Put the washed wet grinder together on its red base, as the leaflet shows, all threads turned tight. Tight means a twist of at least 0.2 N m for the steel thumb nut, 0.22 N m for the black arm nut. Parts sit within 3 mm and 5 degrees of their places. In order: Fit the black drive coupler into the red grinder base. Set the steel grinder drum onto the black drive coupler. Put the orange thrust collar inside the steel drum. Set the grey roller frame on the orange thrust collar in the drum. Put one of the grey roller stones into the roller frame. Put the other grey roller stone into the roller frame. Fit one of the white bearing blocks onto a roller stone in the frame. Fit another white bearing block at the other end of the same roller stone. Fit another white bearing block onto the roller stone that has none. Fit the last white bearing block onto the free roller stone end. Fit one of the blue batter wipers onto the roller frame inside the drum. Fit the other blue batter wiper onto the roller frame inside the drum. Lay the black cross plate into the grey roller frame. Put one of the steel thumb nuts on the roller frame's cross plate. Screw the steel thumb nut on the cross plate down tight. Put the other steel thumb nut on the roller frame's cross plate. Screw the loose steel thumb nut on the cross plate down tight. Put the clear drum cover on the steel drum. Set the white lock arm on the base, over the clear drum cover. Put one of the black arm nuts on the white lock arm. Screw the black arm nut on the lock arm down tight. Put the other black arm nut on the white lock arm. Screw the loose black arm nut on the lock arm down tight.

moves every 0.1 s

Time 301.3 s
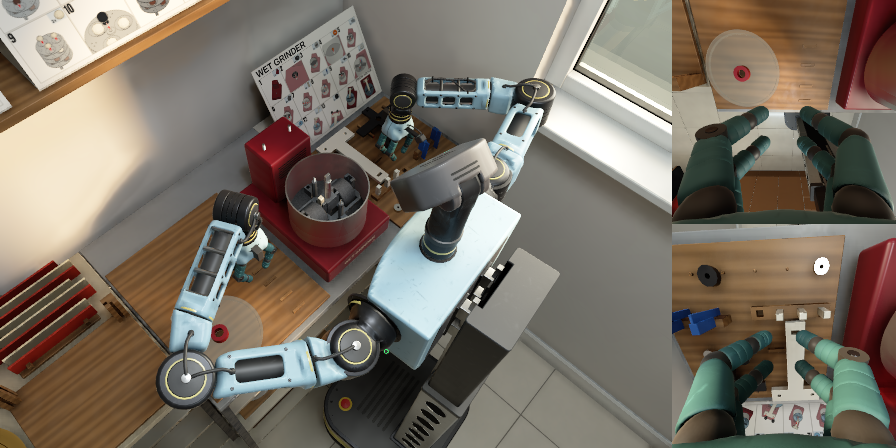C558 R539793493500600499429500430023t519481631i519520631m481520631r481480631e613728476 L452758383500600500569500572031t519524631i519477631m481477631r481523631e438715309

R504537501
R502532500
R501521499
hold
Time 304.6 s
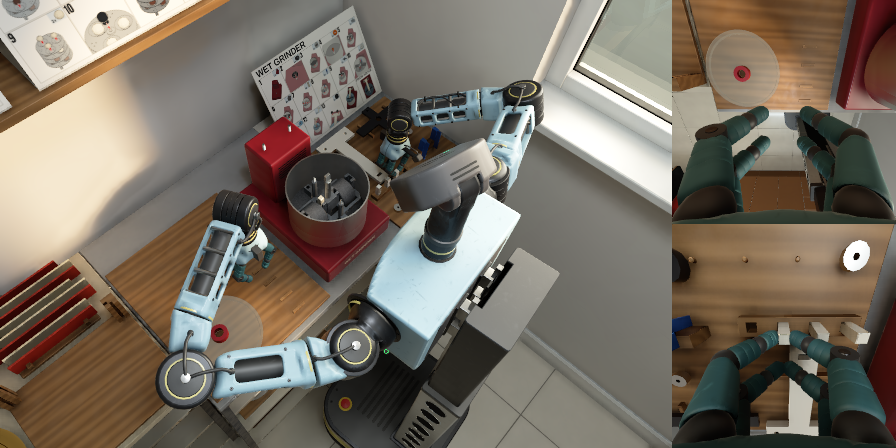C558 R539812493500600500431500428007t519488630i519512631m481506628r481494628e610731478 L451758383500600500569500572031t519524631i519477631m481477631r481523631e438715309

R499478497500501500500i500492497m500499499
R496460494500503501500m500498499
R491444490500507501500i500491497m500497499r500503499
R487433485500510500500
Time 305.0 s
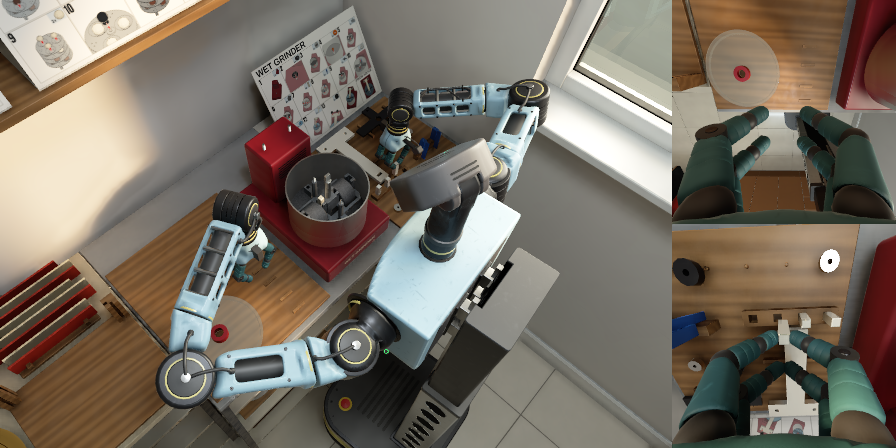C558 R537799491499600500427500431008t519488631i519512631m481507629r481493629e612729477 L451758383500600500569500572031t519524631i519477631m481477631r481523631e438715309

R484427483500513499500
R483424482500513499500e487488507 Le500501501
R483423482500514500500
R483422482500513500500
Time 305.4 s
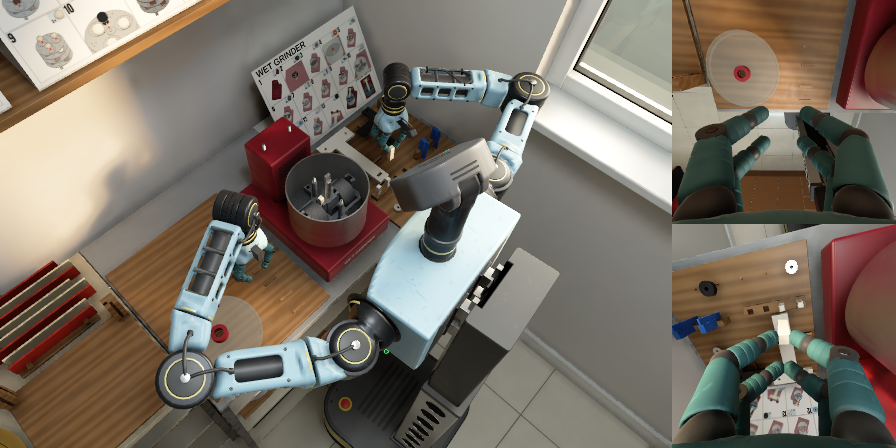C558 R532776486500600501419500442007t519488631i519512631m481507629r481493629e609726479 L451758383500600500569500572031t519524631i519477631m481477631r481523631e438715309

R483422482499514500500
R480426478499516499500i500492497m500498500r500502500
R473433471499522499500e457474512
R464448462500528500500t500504499m500498499e450471510
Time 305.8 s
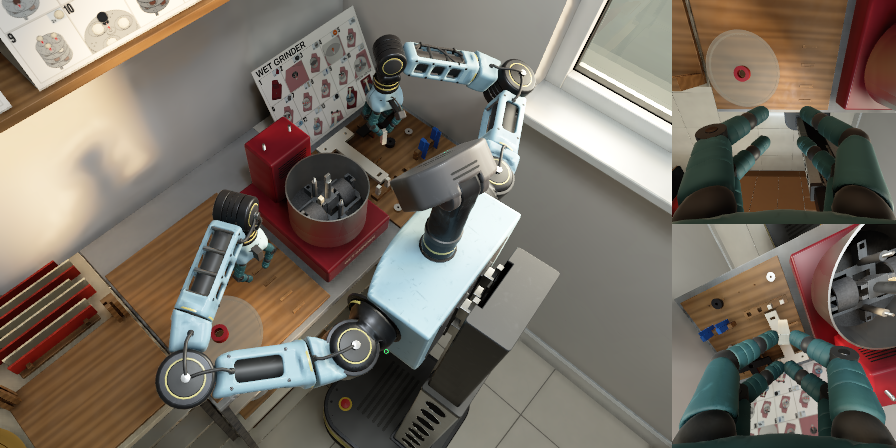C558 R524749478500600500407500462008t519488631i519512631m481507629r481493629e598720483 L451758383500600500569500572031t519524631i519477631m481477631r481523631e438716309

R454467453500536500500i500493497m500499499r500501499
R448484447500540500500t500503499i500494498
R445494443500543501500i500495498m500501500r500499500
R445499443500544501500i500496498e436478493
